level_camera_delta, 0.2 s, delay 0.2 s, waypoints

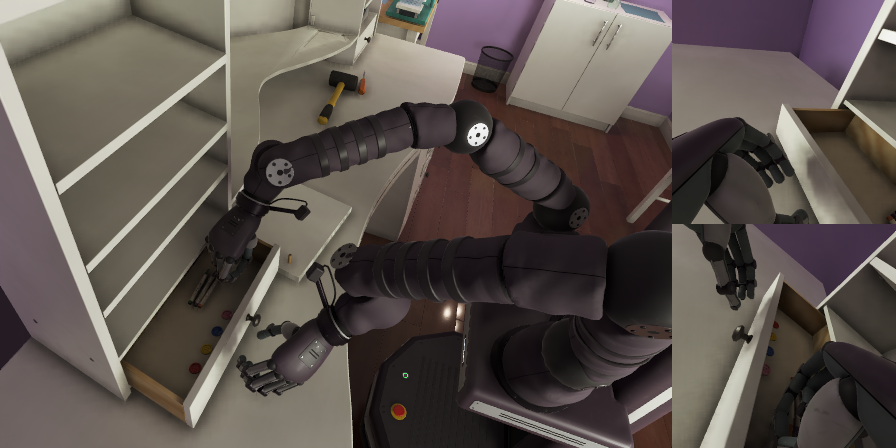R -90 713 561, -4 100 3, -52 1 -85, 0, tips 16 33 122, 18 45 122, 7 35 72, -9 33 64, -23 33 56. L -32 696 392, -59 72 38, 41 -14 90, 38, tips 15 -15 139, 21 -68 141, 4 -68 141, -12 -70 136, -27 -72 121. Camera 765, 11 69 72, 99 -16 0

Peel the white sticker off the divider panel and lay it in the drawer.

R510520496500502502501t502503498i500498499m500500500r500500500l500501499 L500500499500500500501t500500500m500499500r500500500l500500500
